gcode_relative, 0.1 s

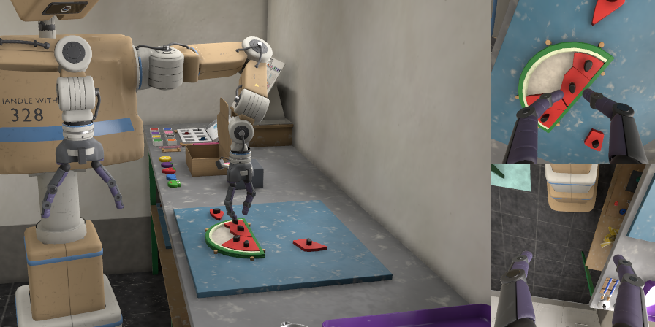R 347 24 249, 0 0 -100, 0 100 0, 126, tips 0 -74 146, 0 74 147. L 88 471 83, 0 0 -100, -48 88 0, 29, tips 0 23 146, 0 -23 146. Base. Camera 1545 -112 693, -89 36 -29, 38 93 1

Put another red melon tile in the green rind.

T1 G91 G1 X-0.7 Y-0.2 Z0.3
T2 G91 G1 X-0.7 Y-0.3 Z0.2 A0.0 B0.0 C0.0 S29.4
M100 (base) -4.6 -8.1 2.0
